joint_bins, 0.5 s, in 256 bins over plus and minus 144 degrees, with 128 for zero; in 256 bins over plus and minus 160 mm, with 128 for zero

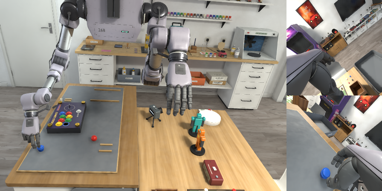R joints -15 20 93 34 -43 -24, 376 -362 947, 0 0 -100, 95 30 0, 38, tips 15 21 124, 23 74 125, 5 74 125, -11 40 66, -27 37 59. L joints 40 -3 105 -3 -108 -1, 589 255 1362, 0 0 -100, -100 0 0, 96, tips 15 12 123, 26 -105 124, 5 -106 125, -16 -106 122, -40 -102 103. Torso joints 747. Base. Camera 1205 138 1723, -87 3 -48, 0 100 7

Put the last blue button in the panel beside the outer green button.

129 127 125 128 129 126 109 128 129 128 128 128 128 128 128 128 128 128 128 128 128 128 128 128 128 128 128 128 255 128 128 128 128 128 128 128 128 128 128 128 128 128 128 128 128 128 128 128
